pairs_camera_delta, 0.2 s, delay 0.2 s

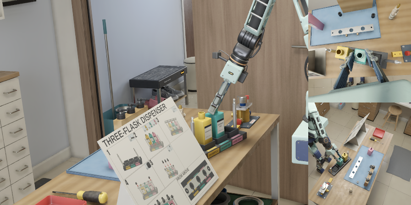R 219 13 1853, -38 83 40, 32 -29 90, 41. Base. Camera 694, -8 -96 -27

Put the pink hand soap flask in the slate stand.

position x=+2 y=-5 z=-2 rotation rx=+0.1 ry=+0.0 rz=+0.0 grip=+1 | base forward=+0 left=+0 turn_left=+0.0
